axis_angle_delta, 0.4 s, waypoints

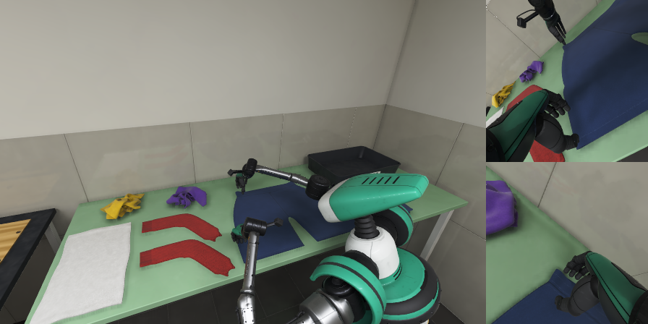R 803 -79 58, 0 0 -100, 89 -45 0, 47, tips 15 16 124, 21 78 125, 4 78 125, -12 79 122, -28 81 109. L 505 204 55, 0 1 -100, -89 46 0, 48, tips 15 -16 125, 21 -78 126, 4 -78 125, -12 -79 122, -27 -81 109. Base. Camera 62 715 774, 60 -66 -45, -73 -68 1

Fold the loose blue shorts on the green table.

right position: 0.0 -0.2 -4.1; rotation: -0.56 -0.83 -0.04 1.3; gripper: 4.8; thumb: -0.1 0.0 0.0; index: 0.0 0.0 0.0; ring: 0.0 0.1 0.0
left position: 0.7 0.0 -3.8; rotation: -0.66 -0.75 0.04 1.3; gripper: 4.8; thumb: 0.0 0.0 0.0; ring: 0.0 0.0 0.0; little: 0.0 0.0 0.0
base: 0.0 0.0 0.0
